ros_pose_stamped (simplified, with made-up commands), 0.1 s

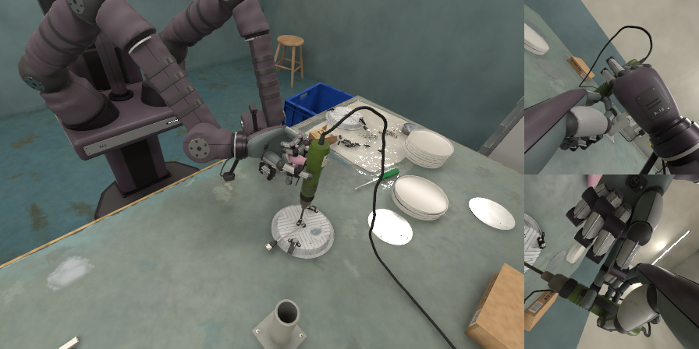R 786 149 211, 98 18 -4, -18 98 6, 28, tips 15 22 144, 24 65 139, 5 66 138, -9 33 71, -22 32 63. L 687 90 149, 46 -89 0, -89 -46 0, 0, tips 35 -89 106, 29 -118 140, 5 -31 67, -8 -29 61, -21 -30 57. Camera 1017 -223 596, -51 50 -70, 65 75 6
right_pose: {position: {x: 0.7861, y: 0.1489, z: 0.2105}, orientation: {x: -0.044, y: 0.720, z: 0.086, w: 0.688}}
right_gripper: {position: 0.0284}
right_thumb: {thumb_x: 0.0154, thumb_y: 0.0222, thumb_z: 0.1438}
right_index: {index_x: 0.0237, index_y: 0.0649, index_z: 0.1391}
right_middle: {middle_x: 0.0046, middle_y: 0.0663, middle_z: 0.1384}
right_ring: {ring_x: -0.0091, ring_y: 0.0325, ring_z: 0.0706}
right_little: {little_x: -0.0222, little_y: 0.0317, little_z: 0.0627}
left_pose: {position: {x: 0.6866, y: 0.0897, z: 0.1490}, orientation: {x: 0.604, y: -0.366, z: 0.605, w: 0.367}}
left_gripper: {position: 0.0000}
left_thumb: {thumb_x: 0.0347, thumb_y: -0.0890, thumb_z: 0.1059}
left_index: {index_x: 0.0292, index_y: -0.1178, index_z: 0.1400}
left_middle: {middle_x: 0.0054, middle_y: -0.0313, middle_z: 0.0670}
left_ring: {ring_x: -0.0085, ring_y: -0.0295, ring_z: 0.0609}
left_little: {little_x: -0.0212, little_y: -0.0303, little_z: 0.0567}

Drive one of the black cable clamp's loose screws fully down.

right_pose: {position: {x: 0.7859, y: 0.1483, z: 0.2114}, orientation: {x: -0.044, y: 0.719, z: 0.086, w: 0.688}}
right_gripper: {position: 0.0134}
right_thumb: {thumb_x: 0.0148, thumb_y: 0.0489, thumb_z: 0.1379}
right_index: {index_x: 0.0220, index_y: 0.0533, index_z: 0.1352}
right_middle: {middle_x: 0.0047, middle_y: 0.0544, middle_z: 0.1335}
right_ring: {ring_x: -0.0091, ring_y: 0.0325, ring_z: 0.0707}
right_little: {little_x: -0.0222, little_y: 0.0318, little_z: 0.0631}
left_pose: {position: {x: 0.6865, y: 0.0896, z: 0.1491}, orientation: {x: 0.604, y: -0.366, z: 0.605, w: 0.367}}
left_thumb: {thumb_x: 0.0347, thumb_y: -0.0889, thumb_z: 0.1059}
left_index: {index_x: 0.0293, index_y: -0.1179, index_z: 0.1397}
left_middle: {middle_x: 0.0053, middle_y: -0.0313, middle_z: 0.0668}
left_little: {little_x: -0.0211, little_y: -0.0302, little_z: 0.0572}
